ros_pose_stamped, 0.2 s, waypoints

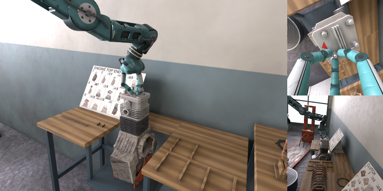R 598 166 247, 18 5 -98, 92 -35 15, 15, tips 0 -16 152, 14 8 152, -14 8 152. Base. Camera 269 -526 485, 45 84 -32, 89 -46 4
pose: {position: {x: 0.5979, y: 0.1662, z: 0.2473}, orientation: {x: 0.817, y: 0.568, z: 0.091, w: 0.031}}
gripper: {position: 0.0152}
thumb: {thumb_x: 0.0000, thumb_y: -0.0161, thumb_z: 0.1518}
index: {index_x: 0.0136, index_y: 0.0079, index_z: 0.1524}
middle: {middle_x: -0.0138, middle_y: 0.0079, middle_z: 0.1524}
base: {forward: 0.0000, left: 0.0000, turn_left: 0.000}

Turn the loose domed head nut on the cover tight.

pose: {position: {x: 0.5978, y: 0.1671, z: 0.2478}, orientation: {x: 0.648, y: 0.753, z: 0.095, w: 0.061}}
gripper: {position: 0.0160}
thumb: {thumb_x: 0.0000, thumb_y: -0.0171, thumb_z: 0.1528}
index: {index_x: 0.0132, index_y: 0.0076, index_z: 0.1519}
middle: {middle_x: -0.0138, middle_y: 0.0084, middle_z: 0.1525}
base: {forward: 0.0001, left: 0.0000, turn_left: 0.000}
